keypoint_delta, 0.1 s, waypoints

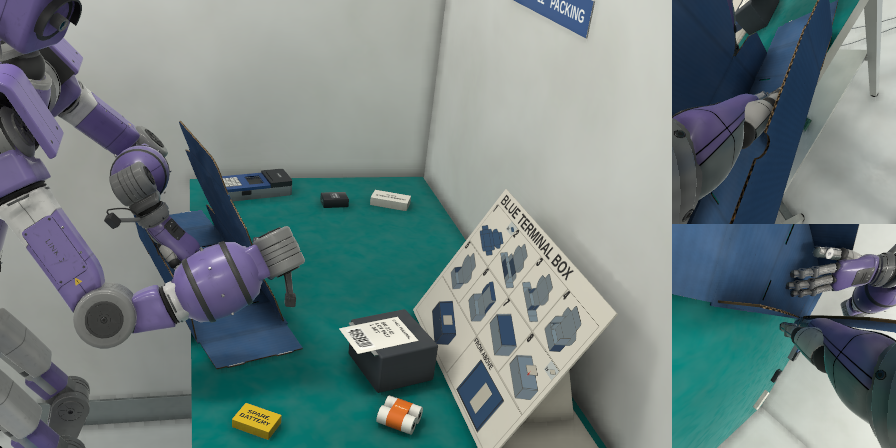R -21 727 1296, 60 36 71, -80 30 52, 35, tips 48 97 88, 26 142 99, 5 154 102, -18 145 98. L -275 823 1341, -9 99 14, -95 -13 27, 29, tips 56 -104 74, 26 -143 97, 4 -153 102, -18 -144 97. Base. Camera 1646, 3 45 89, 100 -6 0

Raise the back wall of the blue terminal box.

R527498508496532485495522489t500501500i500501499m500499501r500500500 L505511500497497501469499509t499500500i500500501m503517515r500500500 B501500500
